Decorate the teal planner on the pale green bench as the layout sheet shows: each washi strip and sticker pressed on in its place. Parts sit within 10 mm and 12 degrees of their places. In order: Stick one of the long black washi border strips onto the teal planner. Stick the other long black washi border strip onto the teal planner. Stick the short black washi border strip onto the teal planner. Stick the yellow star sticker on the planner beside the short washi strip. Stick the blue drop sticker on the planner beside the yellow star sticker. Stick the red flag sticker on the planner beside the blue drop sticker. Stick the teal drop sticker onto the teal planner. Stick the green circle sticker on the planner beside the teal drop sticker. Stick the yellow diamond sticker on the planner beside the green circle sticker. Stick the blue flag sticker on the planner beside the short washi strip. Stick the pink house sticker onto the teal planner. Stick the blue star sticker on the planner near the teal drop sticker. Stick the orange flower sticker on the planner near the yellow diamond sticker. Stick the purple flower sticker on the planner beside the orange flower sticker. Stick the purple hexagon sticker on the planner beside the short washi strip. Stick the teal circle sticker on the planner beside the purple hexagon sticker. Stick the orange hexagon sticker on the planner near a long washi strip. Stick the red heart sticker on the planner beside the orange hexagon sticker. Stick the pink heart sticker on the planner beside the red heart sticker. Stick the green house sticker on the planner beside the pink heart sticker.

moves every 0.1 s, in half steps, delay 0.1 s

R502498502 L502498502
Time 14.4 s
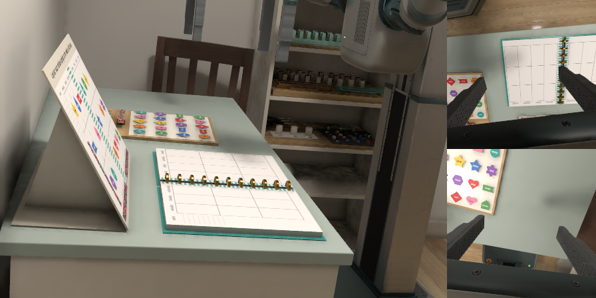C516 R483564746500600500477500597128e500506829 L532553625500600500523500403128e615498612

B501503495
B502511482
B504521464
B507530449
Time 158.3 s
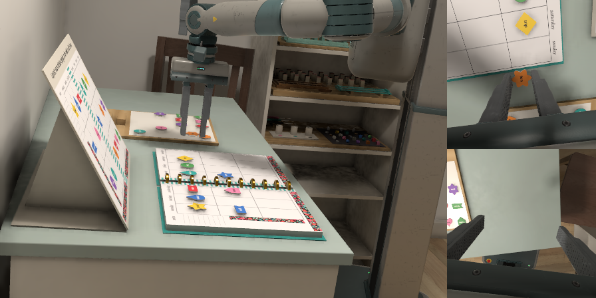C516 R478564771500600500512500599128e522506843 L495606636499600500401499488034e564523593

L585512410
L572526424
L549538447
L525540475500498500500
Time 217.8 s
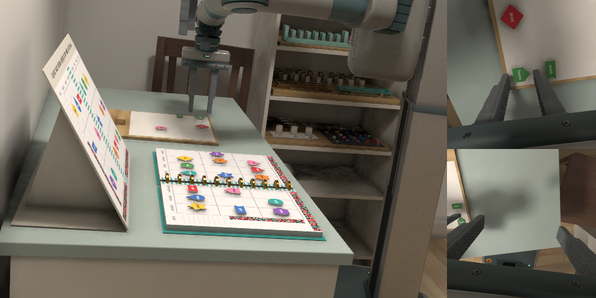C516 R478564771500600500512500599128e522505843 L495612718500600500401500489041e514519640

L500520500
L502510500
hold
hold
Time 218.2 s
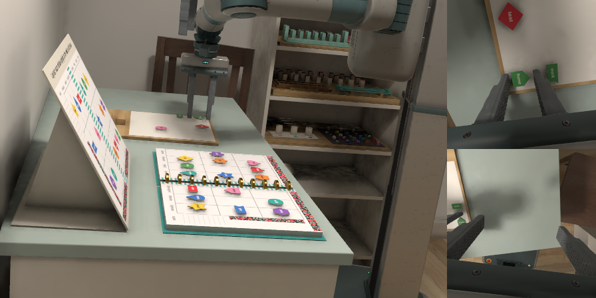C516 R478564771500600500512500599128e522505843 L494616718500600500401500489041e514521640

L502498500500500500485
hold
hold
hold
L502494500
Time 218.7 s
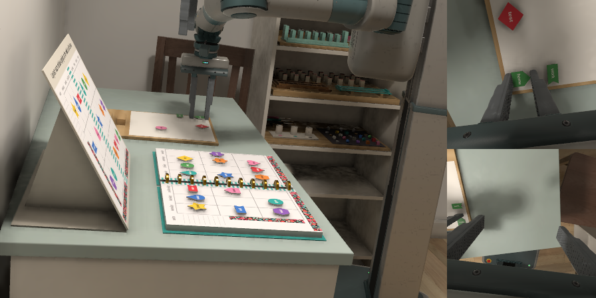C516 R478564771500600500512500599128e522505843 L494616718500600500401500489031e514521640

L504478498
L507458491
L519448462
L531450429
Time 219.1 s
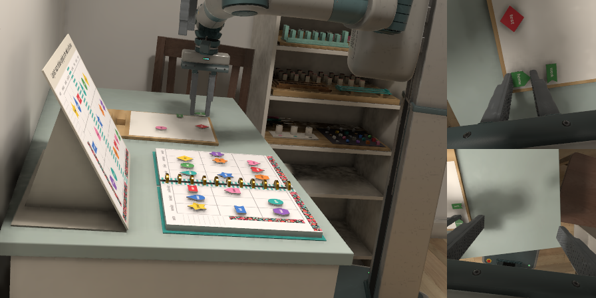C516 R478564771500600500512500599128e522505843 L495612717500600500401500489031e514520639

L540464400500498500500e566482405
L546480385e577490400
L549492381e587498396
L551496381e593508400
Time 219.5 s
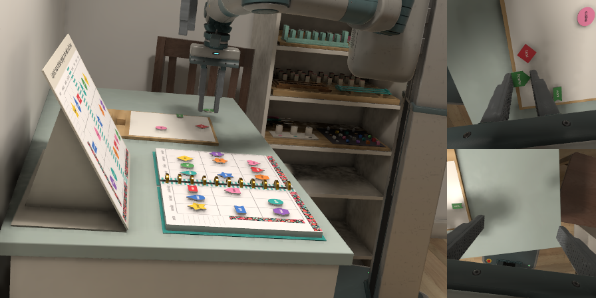C516 R478564771500600500512500599128e522506843 L501606700499600500401499489031e525516624

L551500381e600514405
L551498379498498498500e608510408
L549498379
L549496381
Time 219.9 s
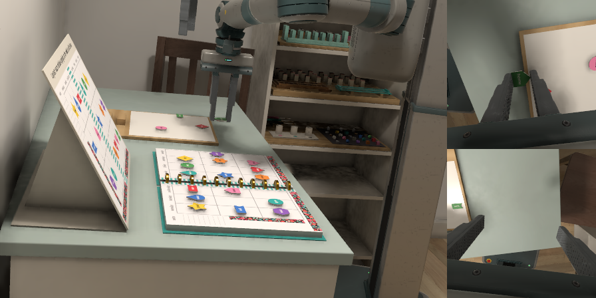C516 R478564771500600500512500599128e522506843 L510606679500600500401500488031e543518606

L551500381498498500500
L551500381
L549498379
L549498379
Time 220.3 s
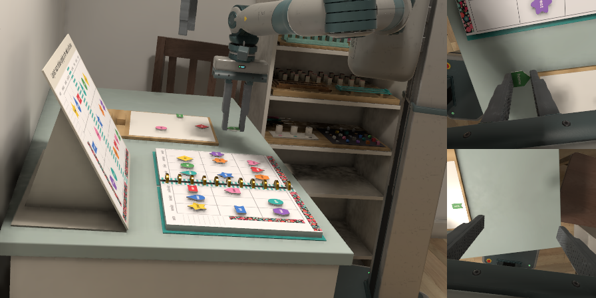C516 R478564771500600500512500599128e522505843 L518606658500600500401500487031e565521593

L548506383
L545518391498498500500
L534532419
L522542450
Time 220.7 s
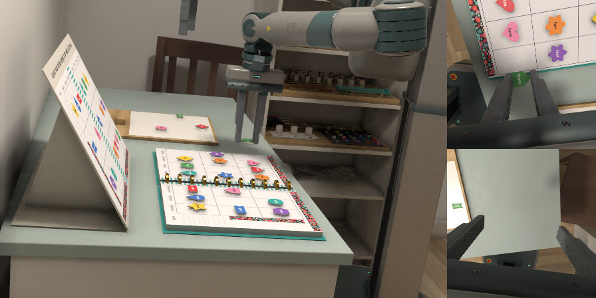C516 R478563771500600500512500599128e522505843 L526608638500600500401500487031e589526585

L511536479
L505524495
L502510500
hold
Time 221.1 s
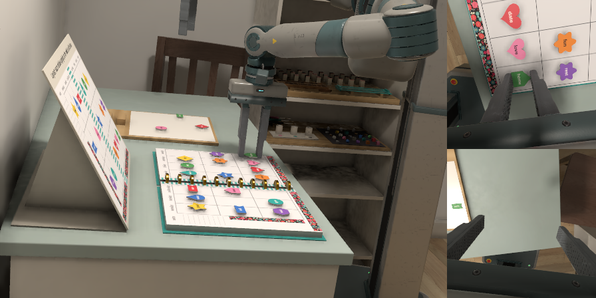C516 R478564771500600500512500599128e522506843 L527614634500600500401500486031e594527585

hold
hold
hold
L502498502500500500510
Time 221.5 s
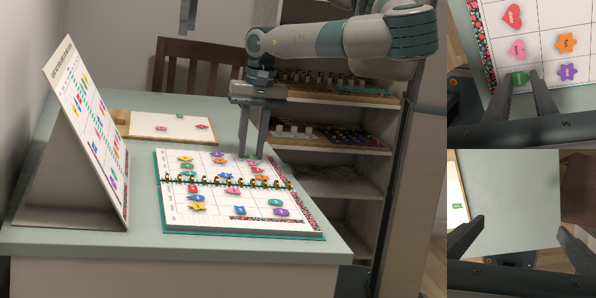C516 R478564771500600500512500599128e522505843 L527615633500600500401500486031e594527585

L502498502500500500508
hold
hold
L502492502
L502484502
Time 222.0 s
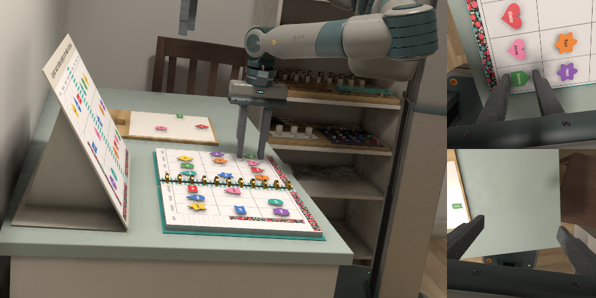C516 R478564771500600500512500599128e522505843 L527615633500600500401500486039e594527585

L502480502
L502482502e504504500
L502486502500500500468e500506502
hold
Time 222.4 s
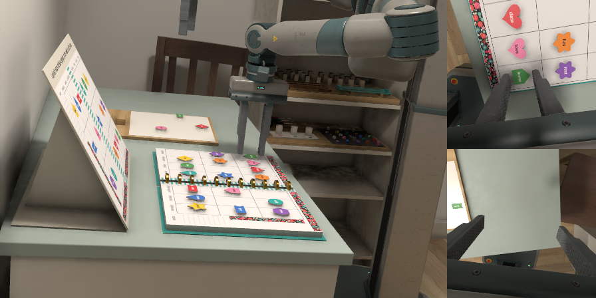C516 R478564771500600500512500599128e522506843 L527612634500600500401500486039e595528585

L502496500
L502502500
L502510500
L502516502
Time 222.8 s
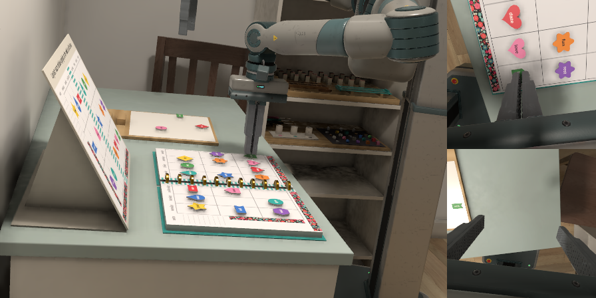C516 R478564771500600500512500599128e522506843 L527612633500600500401500486004e595528585

L502516502
hold
L502506502
hold
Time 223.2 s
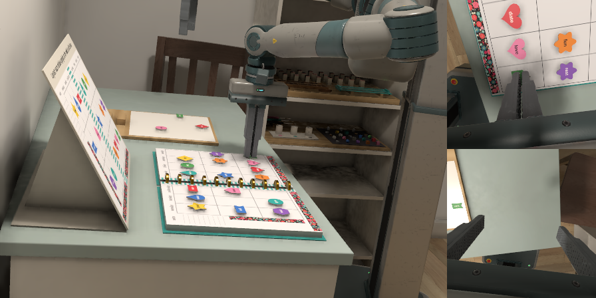C516 R478563771500600500512500599128e522506843 L527614634500600500401500486004e594528585

hold
L502486502
L502462502500500500540
L504426502500500502540
L512396503500500502540
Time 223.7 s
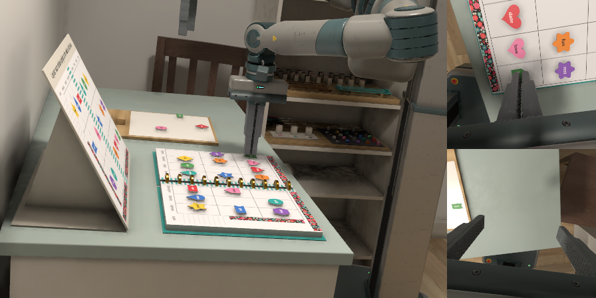C516 R478564771500600500512500599128e522506843 L527611633500600500401500486018e595528585

L522380505500500500540
L532376506500500500540
L541380507500500498540
L545388508500500498540e516508500
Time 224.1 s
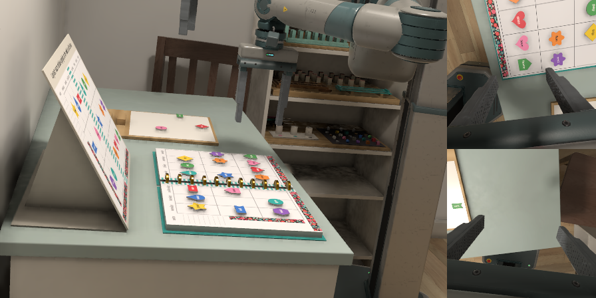C516 R478563771500600500512500599128e522506843 L531591634499600500401499486095e599528584

L542408505500500498533
L534432506
L522462505
L512482503
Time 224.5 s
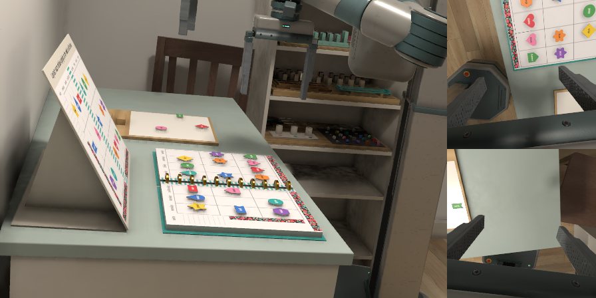C516 R478564771500600500512500599128e522506843 L537576635499600500401499486128e602529584

hold
hold
hold
hold
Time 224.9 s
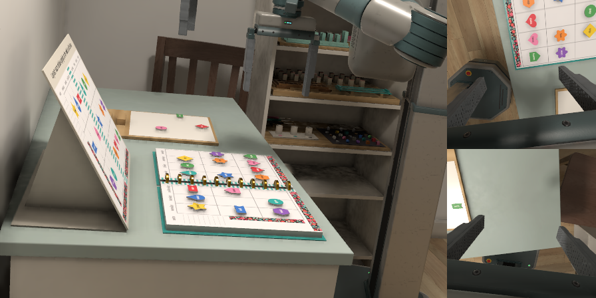C516 R478564771500600500512500599128e522506843 L538575635500600500401500486128e602529584

hold
hold
hold
hold
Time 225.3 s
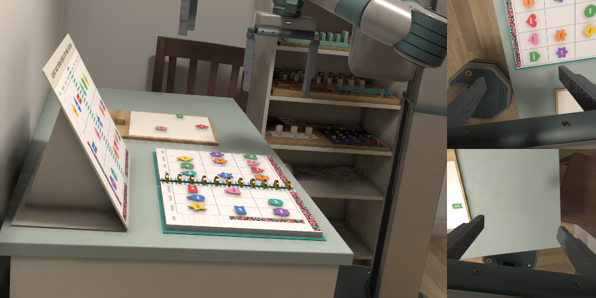C516 R478564771500600500512500599128e522506843 L538575635500600500401500486128e602529584

hold
hold
hold
hold
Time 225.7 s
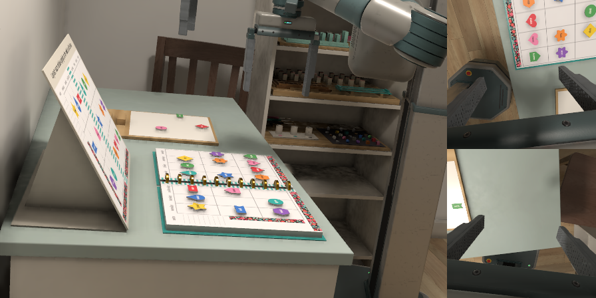C516 R478564771500600500512500599128e522506843 L538575635500600500401500486128e602529584

done
